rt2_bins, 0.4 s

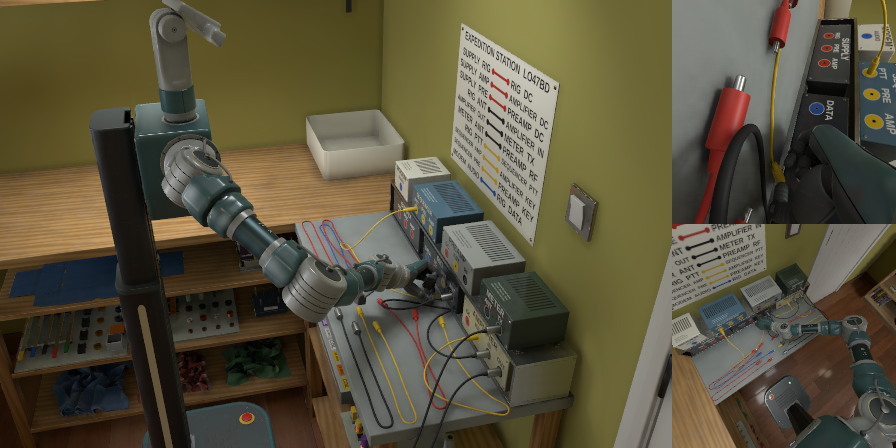R 622 -145 13, 73 -29 -62, 37 93 0, 10, tips 17 29 106, 18 64 108, 6 44 74, -10 40 66, -22 39 60. Base. Camera 72 -1411 1031, 19 84 -51, 97 -23 -1

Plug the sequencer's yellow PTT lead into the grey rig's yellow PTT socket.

0 128 128 125 128 128 128 228 128 128 128 128 128 128 128 128 128 128 128 128 128 128 128 128 128 128
